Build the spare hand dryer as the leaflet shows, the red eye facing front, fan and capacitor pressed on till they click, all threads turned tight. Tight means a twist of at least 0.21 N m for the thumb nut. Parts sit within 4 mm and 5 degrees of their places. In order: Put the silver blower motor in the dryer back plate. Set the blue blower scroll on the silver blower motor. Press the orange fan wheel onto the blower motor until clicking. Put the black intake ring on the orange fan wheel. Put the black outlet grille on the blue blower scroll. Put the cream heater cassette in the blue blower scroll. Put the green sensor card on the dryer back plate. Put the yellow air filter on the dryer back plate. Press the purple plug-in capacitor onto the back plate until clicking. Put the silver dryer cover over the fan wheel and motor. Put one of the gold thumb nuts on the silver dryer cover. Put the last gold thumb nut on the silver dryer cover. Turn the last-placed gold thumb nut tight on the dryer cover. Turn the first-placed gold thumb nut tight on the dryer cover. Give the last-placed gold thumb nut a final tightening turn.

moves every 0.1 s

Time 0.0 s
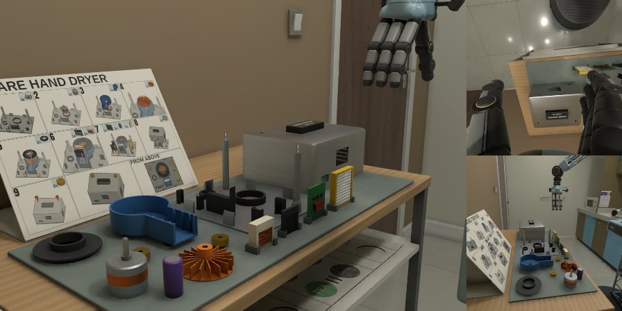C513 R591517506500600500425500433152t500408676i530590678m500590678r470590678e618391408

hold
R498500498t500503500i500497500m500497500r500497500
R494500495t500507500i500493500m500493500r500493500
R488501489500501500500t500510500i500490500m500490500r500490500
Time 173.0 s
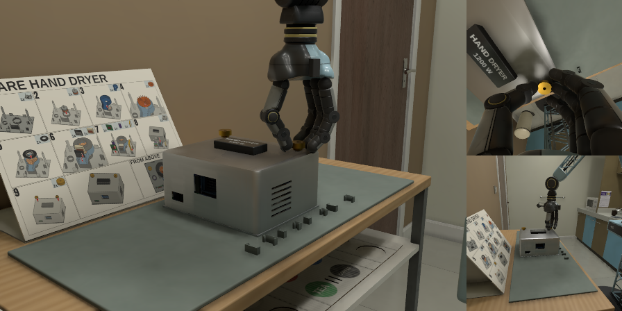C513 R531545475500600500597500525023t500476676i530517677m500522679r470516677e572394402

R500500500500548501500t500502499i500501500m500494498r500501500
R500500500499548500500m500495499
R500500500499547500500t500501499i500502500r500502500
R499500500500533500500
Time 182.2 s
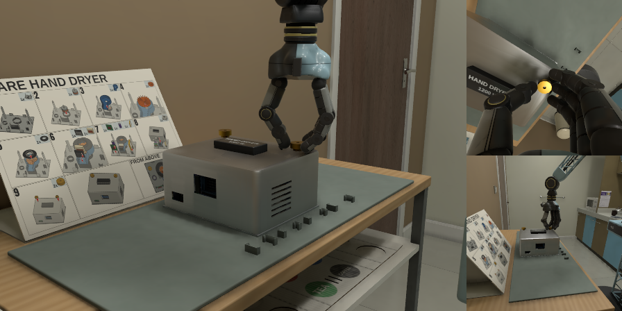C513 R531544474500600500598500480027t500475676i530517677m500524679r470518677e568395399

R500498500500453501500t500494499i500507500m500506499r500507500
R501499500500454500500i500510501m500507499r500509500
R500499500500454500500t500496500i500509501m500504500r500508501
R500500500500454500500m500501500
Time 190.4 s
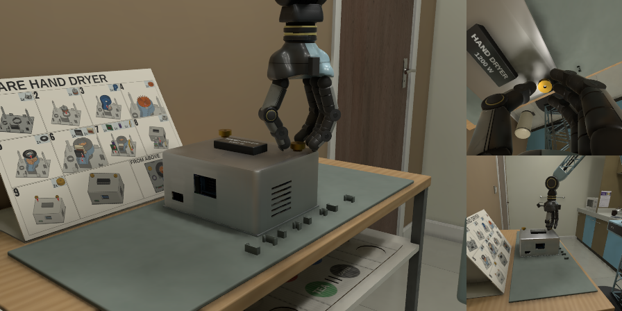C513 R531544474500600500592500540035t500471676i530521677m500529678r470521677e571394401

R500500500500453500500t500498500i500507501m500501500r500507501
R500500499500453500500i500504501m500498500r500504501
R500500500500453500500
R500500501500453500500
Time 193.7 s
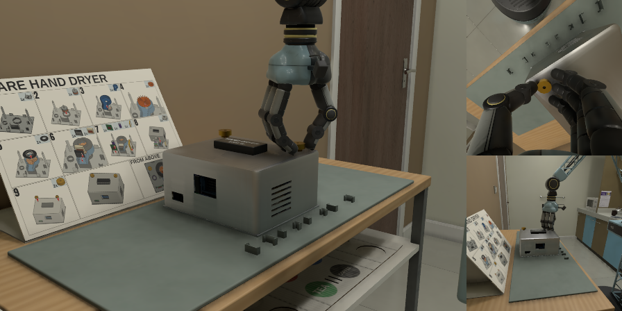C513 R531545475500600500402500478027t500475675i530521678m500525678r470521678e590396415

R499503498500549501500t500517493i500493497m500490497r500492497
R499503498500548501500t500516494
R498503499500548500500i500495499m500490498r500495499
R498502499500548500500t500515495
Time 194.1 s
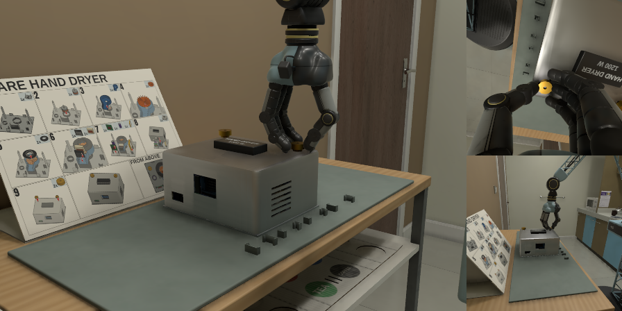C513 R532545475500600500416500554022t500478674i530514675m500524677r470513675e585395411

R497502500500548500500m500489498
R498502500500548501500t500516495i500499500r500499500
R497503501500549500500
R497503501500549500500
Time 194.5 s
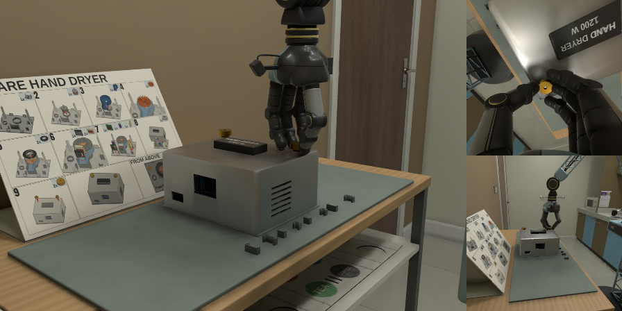C513 R532545474500600500470500595022t500479675i530512675m500524678r470512675e580394407

R498503502500548500500t500513495m500490497r500501500e489501496
R499503502500548500500t500510496i500502501m500491498r500502501
R499503502500549500500t500508497i500503501m500492498r500503501
R499503502500548500500t500508497
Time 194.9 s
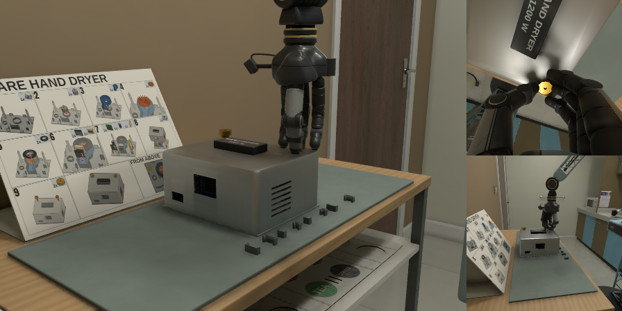C513 R531545474501600500530500596022t500479675i530513675m500524677r470513676e575394404

R499503502500548501500
R499503502500549501500t500509497m500491498
R500503501500549500500t500511496i500499500r500499500
R500503501500548500500t500512496i500498500m500490498
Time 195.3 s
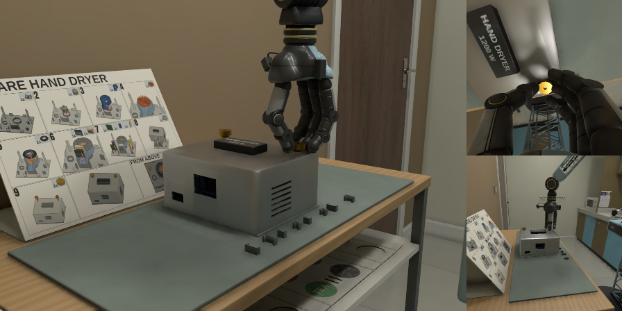C513 R531545474500600500584500554022t500478675i530515676m500524677r470514676e570395401

R500503501500549500500
R501503501499550500500t500513496r500498500
R501503501499550500500t500511496r500499500
R501503500500551500500t500510496i500501500m500491498r500501500
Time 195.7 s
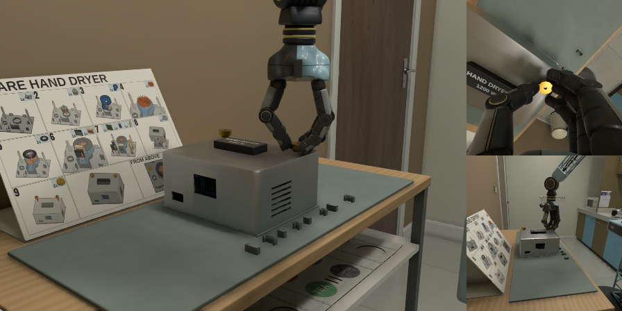C513 R531545475500600499598500478022t500479675i530513676m500524678r470512676e564396398

R501504500500540500500t500507498i500502501m500492499
R501504500500520500500t500506498i500503501m500493499r500503501
R501503500500507500500t500505498
hold
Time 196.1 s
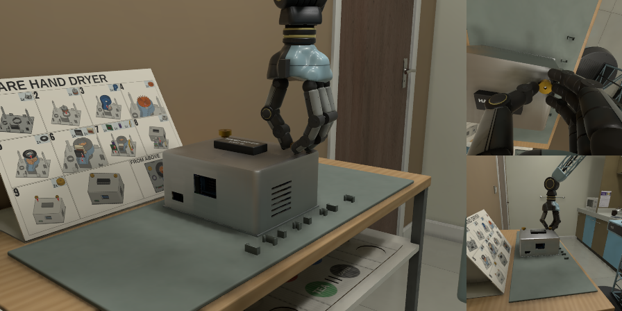C513 R531545475500600499584500445023t500478675i530515677m500524678r470515677e561397396

hold
Rt500503499m500497500
Rt500501500i500499500m500501500r500499500
Rt500499500i500501500r500501500
Rm500501500
Rt500498500i500502500m500501500r500502500
Ri500502500m500502500r500502500
R500503500t500494501i500506500m500507501r500506500
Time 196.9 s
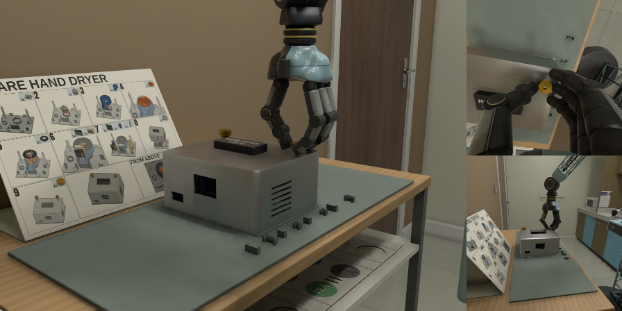C513 R531545475500600500584500445025t500477674i530517677m500525677r470517677e561397396

Rt500490501i500510501m500510501r500510501
Rt500489501i500509501m500511501r500510501
Rt500489502i500507501m500510502r500507501
Rt500491502i500506501m500508502r500506501
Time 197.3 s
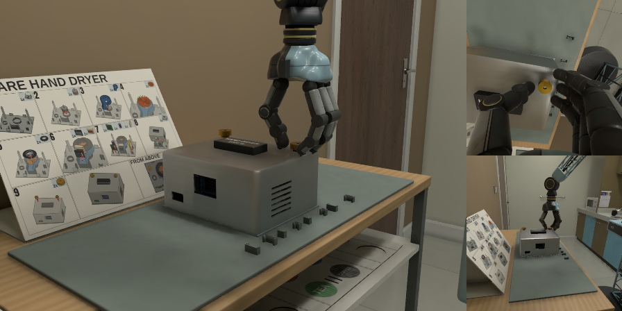C513 R531545475500600500583500445043t500469675i530525677m500535678r470525677e561397396

Ri500506501m500499500r500506501
Rt500498501i500504501m500496499r500504501
Rt500500501i500502501m500494499r500501500
Rt500501501m500495500r500499500
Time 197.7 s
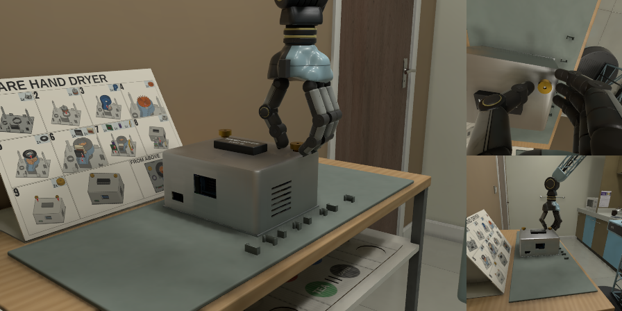C513 R531545475500600500583500445040t500469675i530528677m500532678r470530678e561396396

Rt500502500i500500501m500499500r500498500
Rt500510497i500496499m500496499r500494498
R501501500t500516495i500492498m500493498r500491498
R500497500t500512497i500494499m500494499r500494499
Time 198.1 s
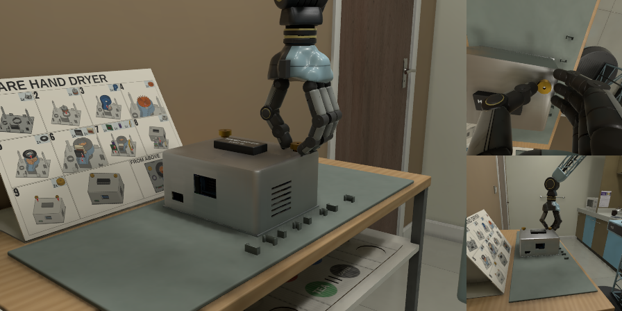C513 R531545474500600500583499445030t500476674i530525677m500529677r470526677e561397395

R499489501500497501500t500493502i500504501m500500501r500503501
R499481501500492500500t500490503i500507502
R497481503500484500500
R496490504500483500500t500496501
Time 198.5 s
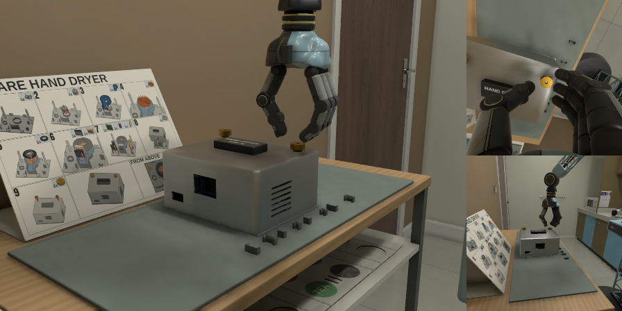C513 R530539475500600500590500456036t500470676i530528678m500528678r470528678e564395394

hold
R500501500500498500500
hold
R500499500
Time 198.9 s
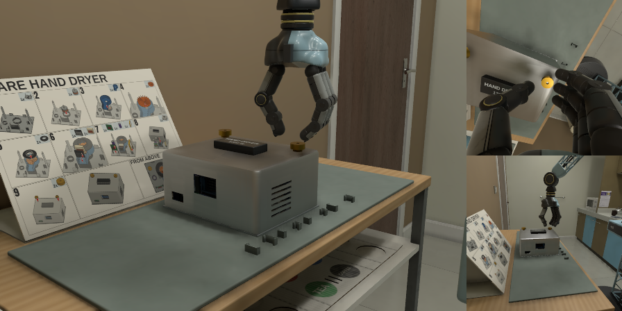C513 R530538476500600500593500463037t500469676i530529678m500529678r470528678e565395394

R500495500
R500491500500499500500
R498491502500490500500
R496492504500480500500
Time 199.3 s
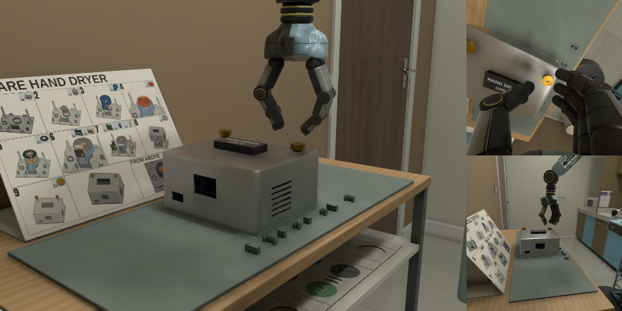C513 R529535476500600500596500473037t500469676i530529678m500529678r470528678e566394394

R494494505500473500500
R493496506500469500500
R493498506500467500500
R493498507500466500500
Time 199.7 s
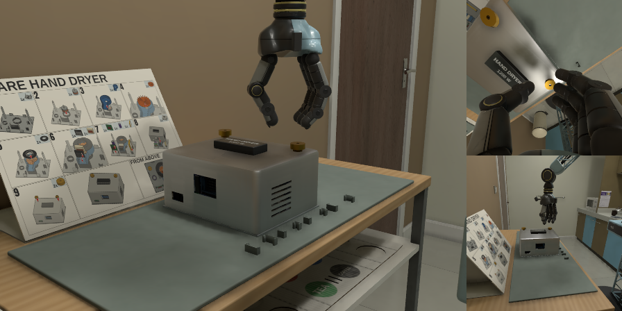C513 R526534479500600500598500519037t500469676i530529678m500529678r470528678e568394396

R493498506500466500500
R493498505500467500500
R493499506500467500500
R493499506500467500500
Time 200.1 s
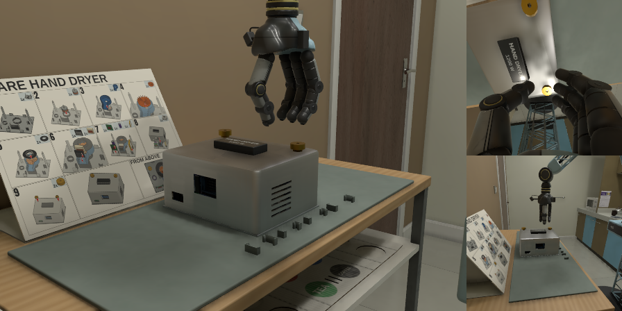C513 R523533481501600500577500564037t500469676i530529678m500529678r470528678e569395400

R493499506499466500500
R493499506500467500500
R493500506500467501500
R493500505500467501500
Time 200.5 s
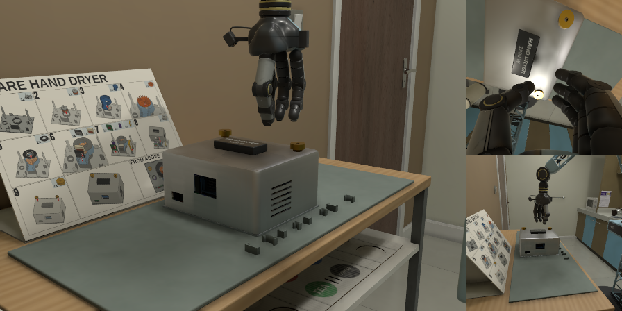C513 R520533484500600499536501593037t500469676i530529678m500529678r470528678e571396404

R493500506500467500500
R493500506500466500500
R493500506500466500500
R494499506500467500500
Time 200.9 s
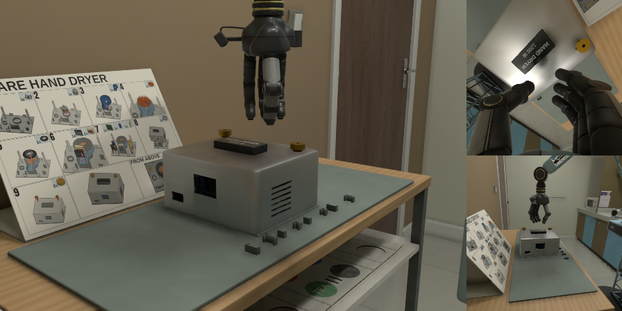C513 R517533487501600500487501599037t500469676i530529678m500529678r470528678e572397408

R493499505500467500500
R493500506500467500500
R493500506500467500500
R493500506500467500500
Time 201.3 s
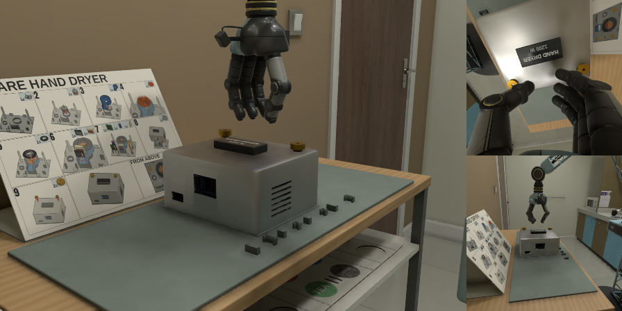C513 R514533489501600500441501581037t500469676i530529678m500529678r470528678e573399413

R493500506500467500500
R493500506500466500500
R493501506499466500500
R494502506499467500500
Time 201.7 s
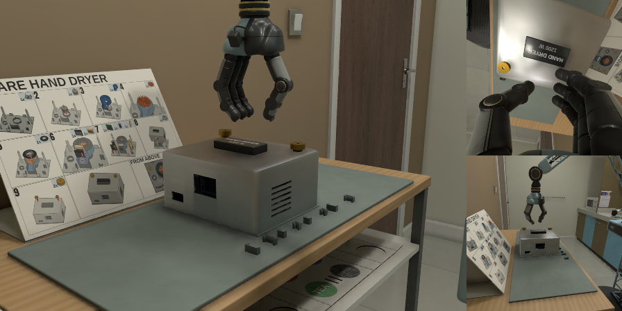C513 R511533492501600499409501542037t500469676i530529678m500529678r470528678e575401418

R493502506500467500500
R493501506500467500500
R493500506500467501500
R493501506500467501500
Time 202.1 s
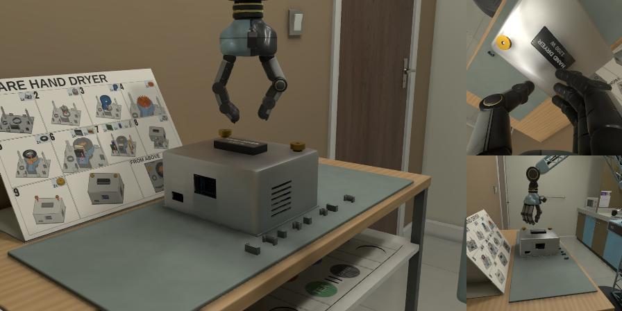C513 R508533494501600499400500493037t500469676i530529678m500529678r470528678e577403423

R494501506500467500500
R493501505500466500500e507508515
R493502506500466500500e508508516
R494502506500467500500
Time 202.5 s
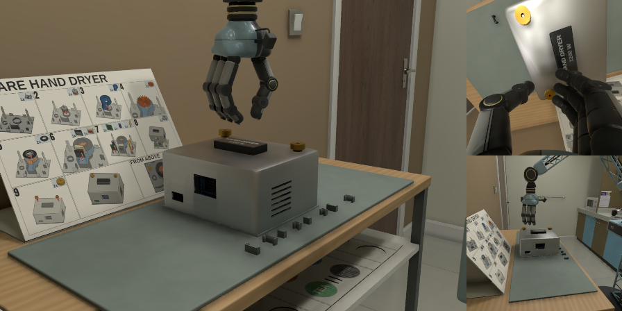C513 R506534496501600500413500451037t500469676i530529678m500529678r470528678e580406429

R493501506500467500500
R493502506500467500500
R493502506500467500500
R493502506500467500500
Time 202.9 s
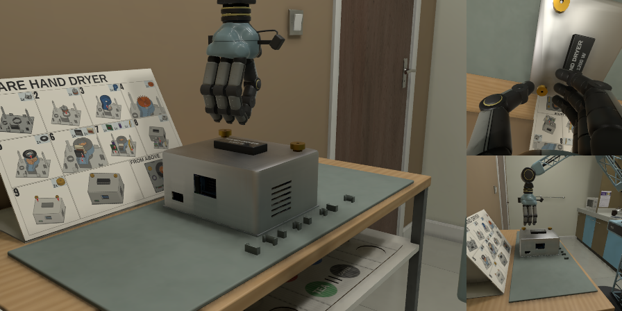C513 R502534499501600500452500412037t500469676i530529678m500529678r470528678e582410435

R493502506500467500500
R493503506500467500500
R493503506500466500500
R493503505499466500500
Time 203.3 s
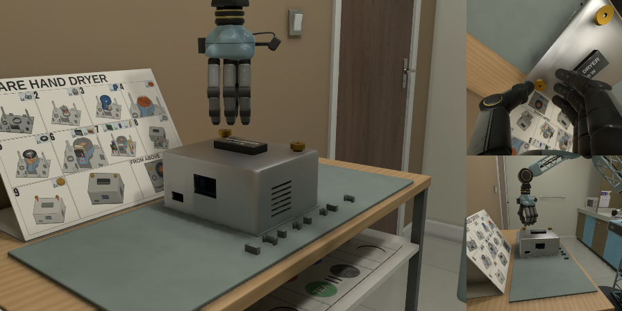C513 R500535502501600500494500400037t500469676i530529678m500529678r470528678e584415441

R493503505499468500500
R493503506500470501500
R495502504500477501500
R497501502500485500500
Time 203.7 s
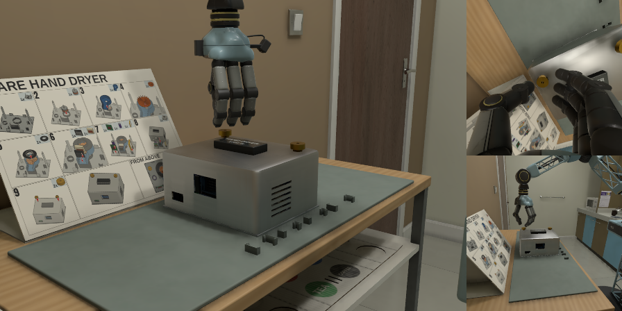C513 R497536504501600499539499408037t500469676i530529678m500529678r470528678e585419446

R498501501500492500500
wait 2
R501499500500500500500
hold
R500500500
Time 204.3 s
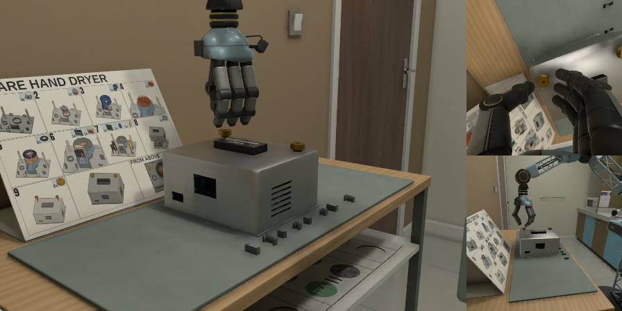C513 R497537504501600499544499410037t500469676i530529678m500529678r470528678e586420447

hold
hold
R500503500
R499507500501500501500
R499512501
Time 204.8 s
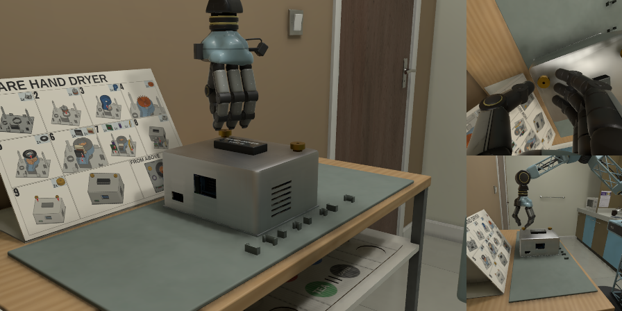C513 R496539504500600500544500410037t500469676i530529678m500529678r470528678e585421448

R499514501
R499513500
R500509500
R500504500
